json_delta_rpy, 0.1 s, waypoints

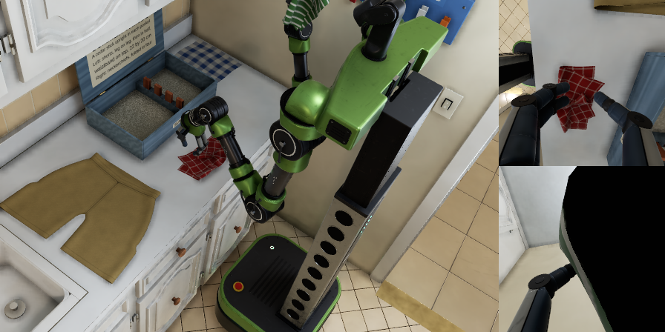R 360 -243 719, -33 -4 94, -94 -3 -33, 0, tips 0 -2 141, 12 8 146, -12 3 144. L 459 179 134, -2 0 -100, 100 7 -2, 35, tips 0 26 146, 12 -26 147, -12 -26 147. Base. Camera -259 1169 1539, 28 -58 -77, -79 -59 15

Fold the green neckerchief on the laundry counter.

{"right": {"position": {"x": 1.8, "y": -36.0, "z": 0.0}, "rotation": {"roll": 8.2, "pitch": -1.1, "yaw": 6.6}, "thumb": {"thumb_x": 0.0, "thumb_y": 11.3, "thumb_z": -6.8}, "index": {"index_x": 0.0, "index_y": -15.2, "index_z": -7.2}, "middle": {"middle_x": 0.0, "middle_y": -9.3, "middle_z": -4.4}}, "left": {"position": {"x": -0.5, "y": -0.1, "z": 0.1}, "thumb": {"thumb_x": 0.0, "thumb_y": -0.1, "thumb_z": 0.0}, "index": {"index_x": 0.0, "index_y": -0.5, "index_z": 0.1}, "middle": {"middle_x": 0.0, "middle_y": 0.1, "middle_z": 0.0}}}
